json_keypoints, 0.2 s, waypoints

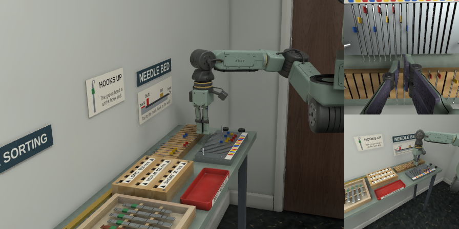R 642 -81 67, 0 0 -100, 1 100 0, 8. Base. Camera 220 1232 523, 37 -89 -28, -93 -37 -3
{"arm": {"points": [642.1, -81.7, 186.5, 641.4, -95.2, 66.5, 641.8, -67.2, 66.6]}, "base": [0.0, 0.0, 0.000]}

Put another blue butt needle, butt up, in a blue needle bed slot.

{"arm": {"points": [688.7, -90.6, 185.5, 688.6, -105.0, 65.5, 689.0, -76.0, 65.5]}, "base": [-0.1, 0.1, 0.000]}
